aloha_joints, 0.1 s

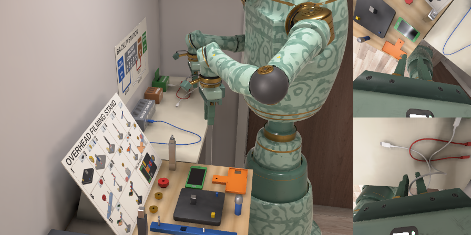R joints -19 32 12 126 78 -128 58, 255 -391 82, 0 -5 -100, -5 -100 5, 19. L joints 78 49 -90 130 106 -105 115, 338 177 207, 0 0 -100, 0 -100 0, 28. Torso joints 383. Base. Camera 656 1329 846, -16 -87 -47, -98 19 -1
[1.361, 0.854, -1.573, 2.274, 1.857, -1.841, 2.010, 0.26, -0.339, 0.560, 0.213, 2.195, 1.362, -2.241, 1.016, 0.17, 0.383, 0.000, 0.000, 0.000]

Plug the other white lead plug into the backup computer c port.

[1.360, 0.854, -1.573, 2.273, 1.856, -1.841, 2.009, 0.26, -0.307, 0.593, 0.144, 2.184, 1.320, -2.183, 0.735, 0.17, 0.383, 0.000, 0.000, 0.000]
